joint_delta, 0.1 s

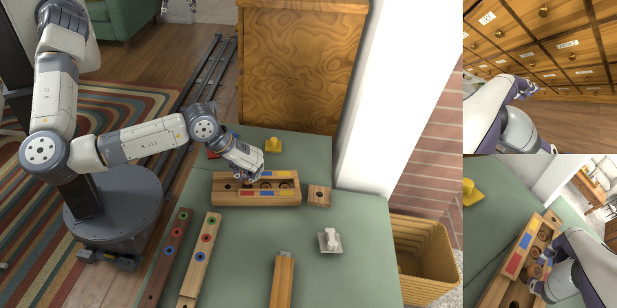R joints -36 58 41 105 54 -62 19, 402 -603 60, 0 0 -100, 92 -40 0, 11, tips 15 29 124, 15 65 125, 7 45 63, -10 42 56, -22 42 51. L joints 100 39 -82 132 68 -97 90, 442 91 255, 0 0 -100, -100 0 0, 96, tips 15 12 123, 21 -106 124, 4 -106 125, -13 -107 122, -28 -104 102. Torso joints 626. Camera 146 -1126 693, 27 68 -68, 92 -39 -2

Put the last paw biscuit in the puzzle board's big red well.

R505494479491490519500489t501509498i501490497m500500500r500500500l501499501
